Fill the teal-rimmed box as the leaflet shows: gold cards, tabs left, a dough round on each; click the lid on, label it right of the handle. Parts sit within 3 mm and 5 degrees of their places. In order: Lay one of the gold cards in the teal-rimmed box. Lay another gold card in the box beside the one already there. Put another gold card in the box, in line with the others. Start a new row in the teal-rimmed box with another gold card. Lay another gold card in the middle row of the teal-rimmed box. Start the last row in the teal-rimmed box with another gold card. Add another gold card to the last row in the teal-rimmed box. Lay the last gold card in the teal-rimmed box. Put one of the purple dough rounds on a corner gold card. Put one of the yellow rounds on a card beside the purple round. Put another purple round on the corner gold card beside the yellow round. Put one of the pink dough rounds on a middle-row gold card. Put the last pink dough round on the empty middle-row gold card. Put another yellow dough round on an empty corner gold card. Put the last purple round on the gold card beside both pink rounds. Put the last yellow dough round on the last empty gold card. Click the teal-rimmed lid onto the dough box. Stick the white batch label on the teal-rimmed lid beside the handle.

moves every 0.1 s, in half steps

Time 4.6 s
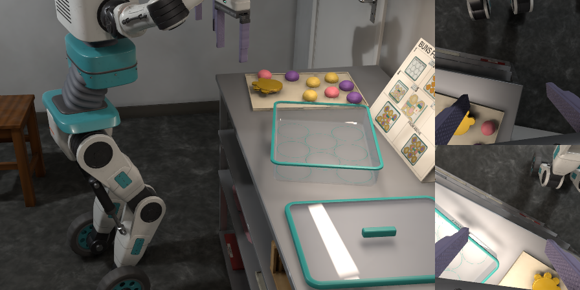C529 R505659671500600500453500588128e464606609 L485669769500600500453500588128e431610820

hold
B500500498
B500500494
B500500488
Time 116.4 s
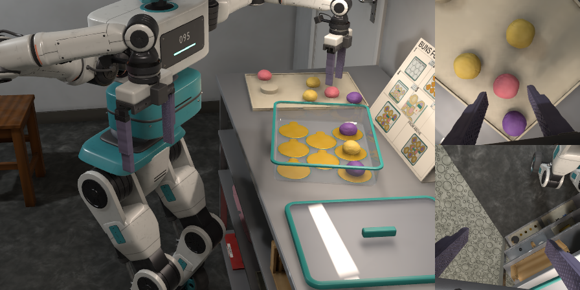C529 R458659521500600500553500585128e385606526 L596708732500600499558500581066e526635757

hold
hold
L498530499500498500500
L497558501
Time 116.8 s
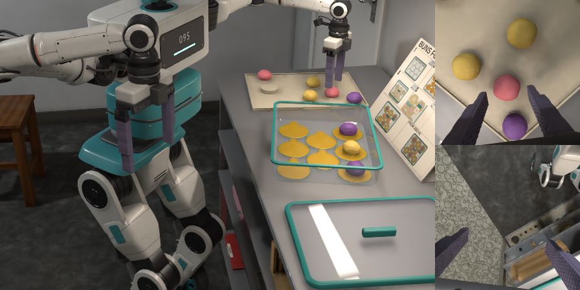C529 R458659521500600500553500585128e385606526 L596712732500600500558500582066e526635757

L497556501
L498538499
L499524497501498498500
L498516499
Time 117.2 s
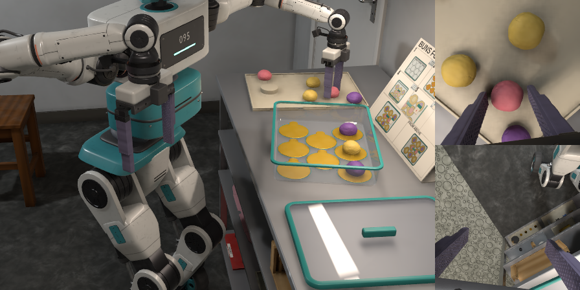C529 R458659521500600500553500585128e385606526 L596720732500600500557500582066e527636756

L500510500500500500500
L500504500
L500502500
hold
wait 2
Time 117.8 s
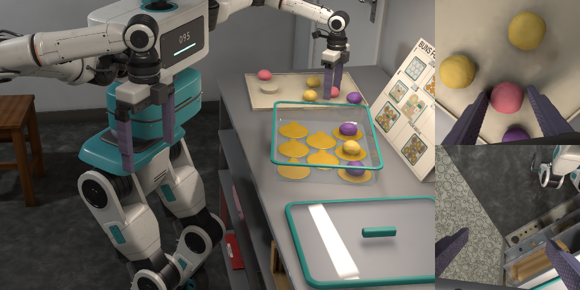C529 R458659521500600500553500585128e385606526 L596721732500600500557500582066e527636756

L500498500500500500474
hold
hold
hold
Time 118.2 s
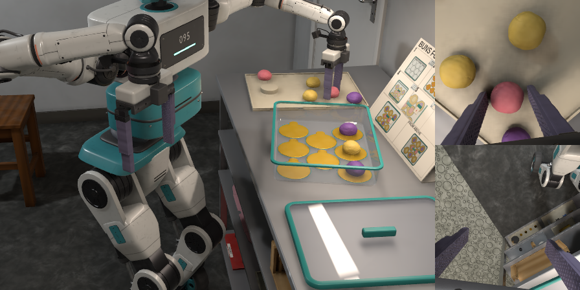C529 R458659521500600500553500585128e385606526 L596721732500600500557500582058e527636756

hold
hold
L500500500500500500497
hold
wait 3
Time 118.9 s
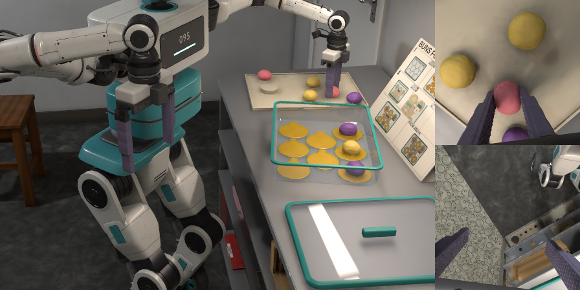C529 R458659521500600500553500585128e385606526 L596721732500600500557500582039e527636756

L500476500
L499446497
L498416488
L493400474
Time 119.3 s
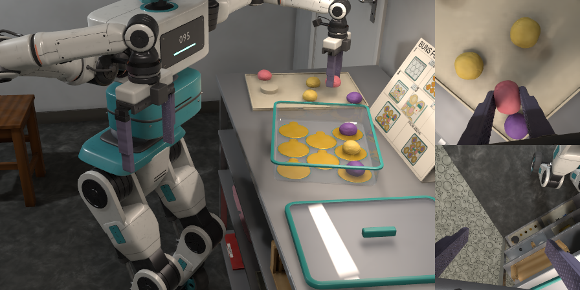C529 R458659521500600500553500585128e385606526 L595707730501600500557500582039e525635757

L484414438
L474440403
L469468382
L468488375
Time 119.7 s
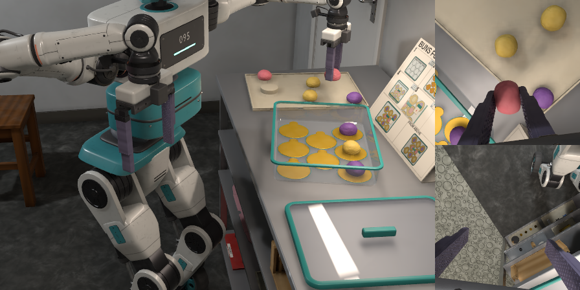C529 R458659521500600500553500585128e385606526 L590696708501600500557499582039e529635755

L469498373
L469500373
L467500373e556500447
L466502375e556498440
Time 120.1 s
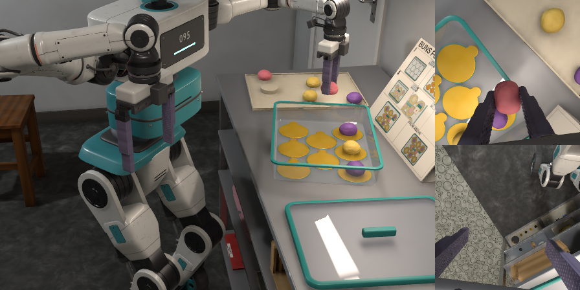C529 R458659521500600500553500585128e385606526 L582695681500600501557499582039e540635745

L467504377e558500430
L469510382e553504426
L474514397
L479522418
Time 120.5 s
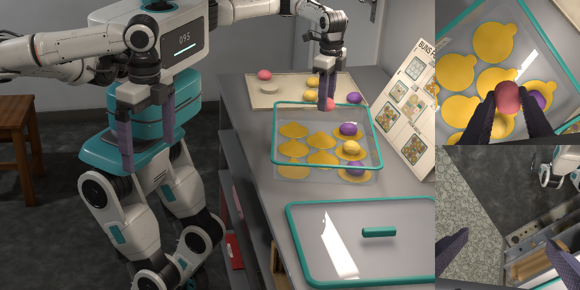C529 R458659521500600500553500585128e385606526 L576698657500600501557499582038e551636729

L487528447
L494526472
L498516488
hold
